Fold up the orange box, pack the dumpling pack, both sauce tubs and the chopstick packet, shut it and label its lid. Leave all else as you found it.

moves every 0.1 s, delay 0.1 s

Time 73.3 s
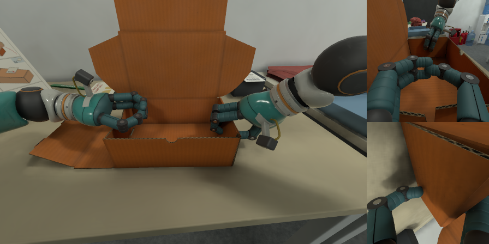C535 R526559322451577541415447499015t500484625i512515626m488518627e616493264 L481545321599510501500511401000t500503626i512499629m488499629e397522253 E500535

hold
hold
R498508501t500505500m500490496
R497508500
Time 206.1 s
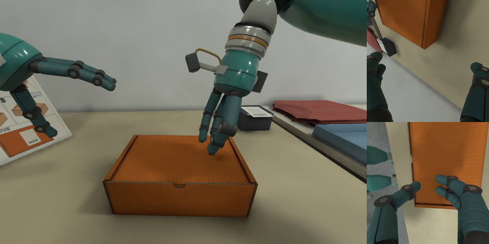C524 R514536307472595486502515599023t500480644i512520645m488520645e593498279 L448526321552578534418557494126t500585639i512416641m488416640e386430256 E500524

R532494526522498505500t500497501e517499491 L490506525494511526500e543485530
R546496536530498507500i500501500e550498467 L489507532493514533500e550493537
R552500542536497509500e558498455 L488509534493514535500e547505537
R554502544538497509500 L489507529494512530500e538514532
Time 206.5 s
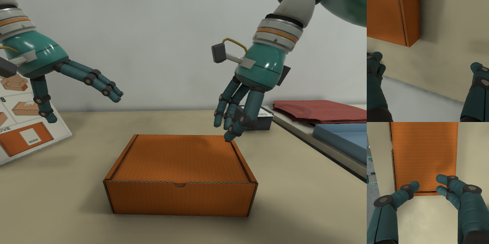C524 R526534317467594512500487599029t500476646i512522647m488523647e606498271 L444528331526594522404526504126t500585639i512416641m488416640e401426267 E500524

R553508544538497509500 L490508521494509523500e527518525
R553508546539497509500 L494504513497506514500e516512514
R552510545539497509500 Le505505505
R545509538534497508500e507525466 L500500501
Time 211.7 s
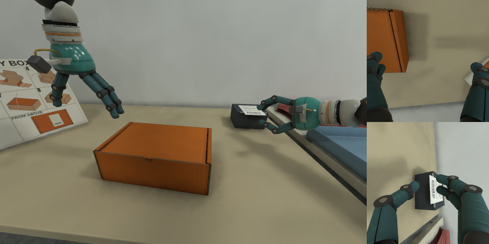C524 R569545364447534578504409542030t500476646i512523647m488523647e617516247 L439531340493599513402491518126t500585639i512416641m488416640e413432277 E500524

hold
R500504507
R501507514
R501508520
R502509522
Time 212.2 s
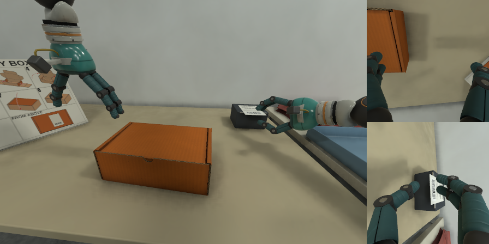C524 R569547367447534578504409542030t500476646i512523647m488523647e615518249 L439531340493599513402491518126t500585639i512416641m488416640e413432277 E500524

R501508521
R501506518
R501503514
R501502510
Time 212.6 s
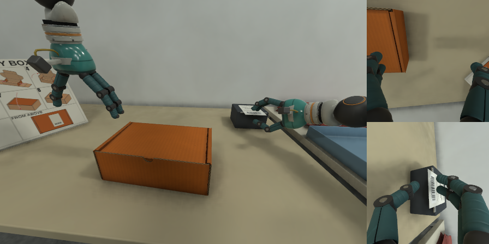C524 R570550376447533578504409542030t500476646i512523647m488523647e606520257 L439531340493599513402491518126t500585639i512416641m488416640e413432277 E500524

R501500505
hold
hold
Rt500504500i500496500m500495500
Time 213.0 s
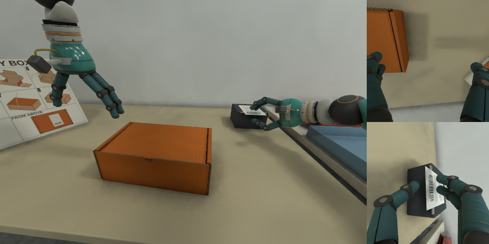C524 R570550378447533578504409542030t500476646i512523647m488523647e603519259 L439531340493599513402491518126t500585639i512416641m488416640e413432277 E500524

R500501500t500505500i500495500m500494500
Rt500505500i500495500
Rt500505500i500495500m500494500
Rt500505500i500495500m500494500
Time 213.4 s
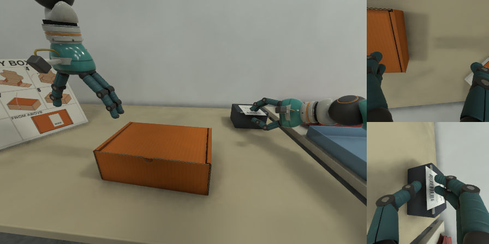C524 R570550378447534578504409542021t500480646i512519647m488518647e603519259 L439531340493599513402491518126t500585639i512416641m488416640e413432277 E500524

Rt500505500i500495500m500494500
Rt500505500i500495500m500494500
Rt500505500i500495500m500494500
Rt500505500i500495500m500499499
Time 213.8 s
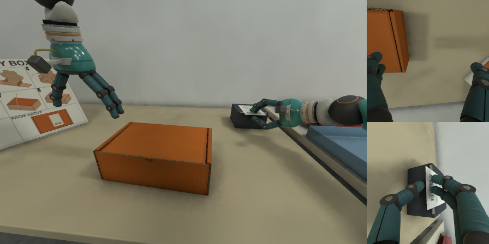C524 R570550378447533578504409542010t500486646i512514647m488513647e603519259 L439531340493599513402491518126t500585639i512416641m488416640e413432277 E500524

Rt500505500i500495500m500500499
Rt500505500i500495500
Rt500505500i500495500
Rt500503499i500498499m500495499
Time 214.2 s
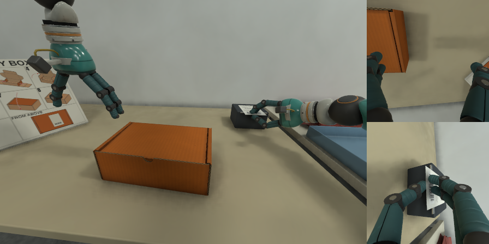C524 R570550378447534578504409542002t500491646i512508647m488513647e603519259 L439531340493599513402491518126t500585639i512416641m488416640e413432277 E500524

Rt500505497i500497498m500492498
Rt500506496i500496497m500491497
Rt500507497i500494498m500491497
Rt500507497m500491497
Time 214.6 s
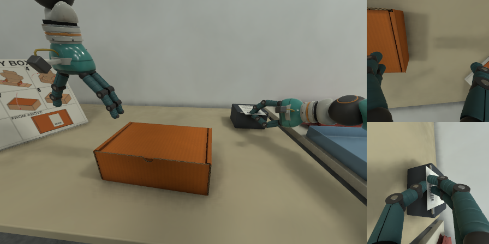C524 R570550378447533578504409542000t500493645i512506646m488512647e603519259 L439531340493599513402491518126t500585639i512416641m488416640e413432277 E500524

Rt500508497i500494498m500490497
Rt500509496i500494497m500489496
R501500500t500510495i500493497
R501498500
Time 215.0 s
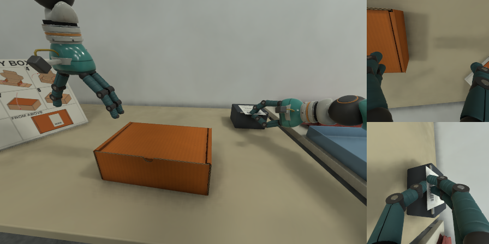C524 R570550378447533578504409542000t500494645i512506646m488512647e603519259 L439531340493599513402491518126t500585639i512416641m488416640e413432277 E500524

R501494501
R501488502
R501483503
R501479504i500492496m500494497
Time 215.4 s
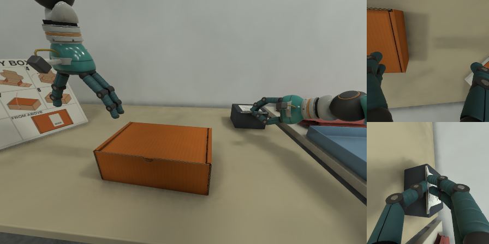C524 R570547379447534578504409542000t500494645i512506646m488508646e604518260 L439531340493599513402491518126t500585639i512416641m488416640e413432277 E500524

R501476505
R500473506e507483506
R500471507e507481507
R495471504500500501500e509483504
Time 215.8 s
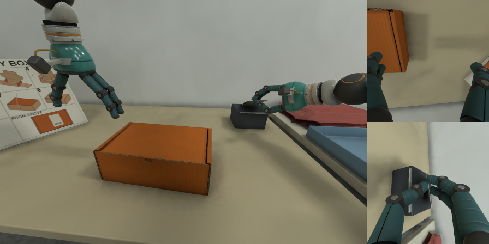C524 R570536381447533578504409542000t500494645i512506646m488508646e607513261 L439531340493599513402491518126t500585639i512416641m488416640e413433277 E500524

R488475497e512485500
R479477487499502501500e518483494
R470479479499503502500e521479491
R466488474499502503500
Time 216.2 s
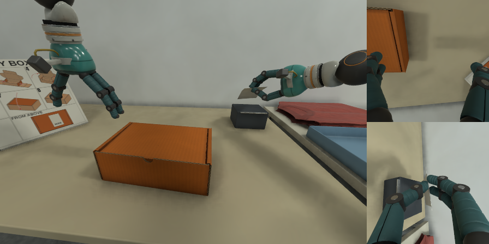C524 R564526378448534579506410543000t500494645i512506646m488508646e613505261 L439531340493599514402491518126t500585639i512416641m488416640e413432277 E500524

R465493474499501503500e508500491
R464495474499502503500e496525489
R460494471499503503500e486540487
R457494467499503503500e480543488
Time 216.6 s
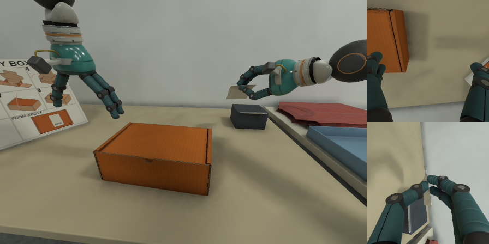C524 R548523366449533579511411544000t500494645i512506646m488508646e616506257 L439531340493599513402491518126t500585639i512416641m488416640e413432277 E500524

R455493466500503502500e475539490
R453497465499503502500e471537492
R452497465500503503500e467535493
R453499465500503503500
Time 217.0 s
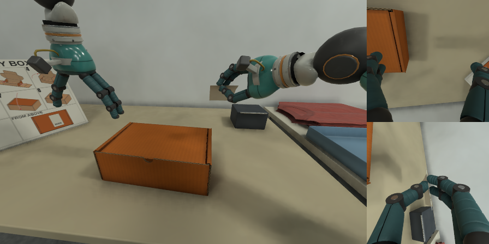C524 R527520351451532581516412544000t500494645i512506646m488508646e606523253 L439531340493599513402491518126t500585639i512416641m488416640e413432277 E500524

R453501464499503502500
R452502464499503502500
R452505464499502502500
R454507465499502502500
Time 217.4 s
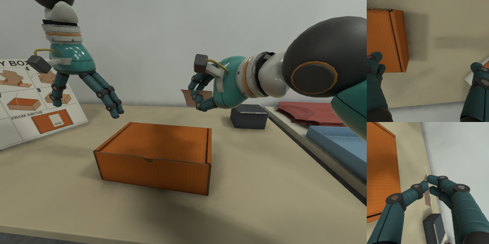C524 R507521336453531583521413544000t500494645i512506646m488508646e589537249 L439531340493599513402491518126t500585639i512416641m488416640e413432277 E500524

R462507469499502502500
R472507477500502502500e473512487
R484504487500501501500e486505493
hold
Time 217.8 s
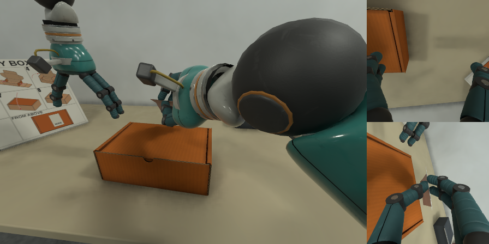C524 R492524324455530584525414544000t500494645i512506646m488508646e573545243 L439531340493599513402491518126t500585639i512416641m488416640e413432277 E500524

hold
hold
hold
hold
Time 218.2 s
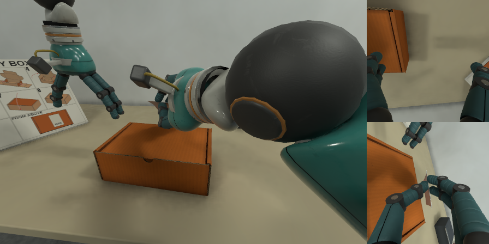C524 R491524324455530584525414544000t500494645i512506646m488508646e572546242 L439531340493599513402491518126t500585639i512416641m488416640e413433277 E500524

R499507499500498499500
R498514498500496498500
R498519496499495498500
R498521495498495499500 L501500500
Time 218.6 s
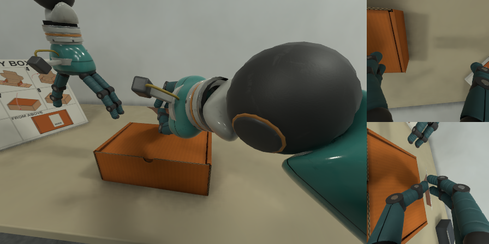C524 R491528323453531582522414545000t500494645i512506646m488508646e573546242 L439531340493599513402491518126t500585639i512416641m488416640e413433277 E500524

R498520495496497500500 L505501500501500500500
R498516495495499500500t500508496i500491496m500494498 L511502501e501504502
R499512495495500500500 L521504503502500499500e502509505
R499510496495500501500 L530506504504500499500e507511508
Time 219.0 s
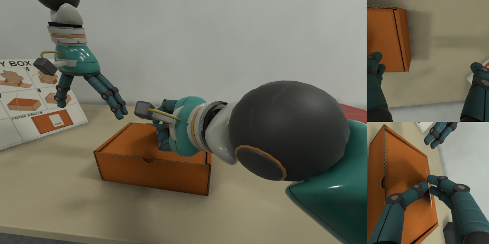C524 R490536321450536579520416551000t500494645i512506646m488509646e576546239 L443532340494599515402491518126t500585639i512416641m488416640e413433278 E500524

R500509497495500501500 L537508503504500499500e516508510
R500507498495500501500 L540508502504500499500e523504510
R500507498495500501500 L538510499
R499505498495500501500 L534510497
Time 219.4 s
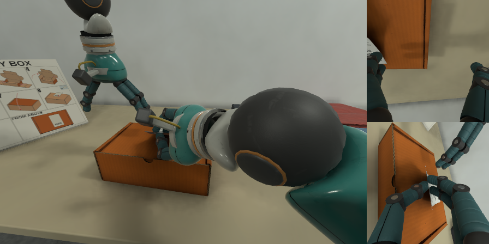C524 R490540319449541576521421557000t500494645i512506646m488509646e576547238 L459535342495598520402491517126t500585639i512416641m488416640e420437282 E500524

R499505499496500500500 L527510496
R500504499497500500500 L520508496
L511503498
L504501500501500500500
